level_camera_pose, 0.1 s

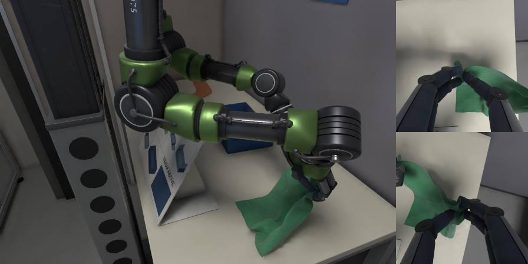R 264 454 444, 38 91 12, 60 -15 -78, 0, tips 0 -8 145, 12 3 146, -12 4 146. L 262 471 588, 33 94 8, 17 3 -98, 0, tips 0 9 146, 12 -8 147, -12 -6 147. Base. Camera 625, -2 53 85, 100 4 0
R566614361538591512560485422000t500500500i500500500m500500500 L565618397533594508517503402000t500500500i500500500m500500500 B500500500

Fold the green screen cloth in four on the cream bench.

R571607367543589515563482424000t500513494i500491496m500490495 L567611403542590511520503402000t500483492i500513494m500512495
